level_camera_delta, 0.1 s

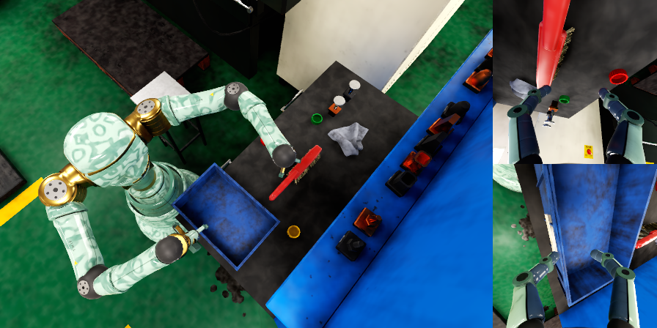R -140 880 101, 31 89 34, 61 -46 65, 34, tips 0 -22 97, 0 22 97. L 144 876 354, 23 91 35, -91 7 40, 52, tips 0 32 97, 0 -31 97. Camera 1822, 0 94 35, 100 0 0

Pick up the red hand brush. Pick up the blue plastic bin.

R502502497502500498501i500500500 L522505492507518500499t500500500i500500500
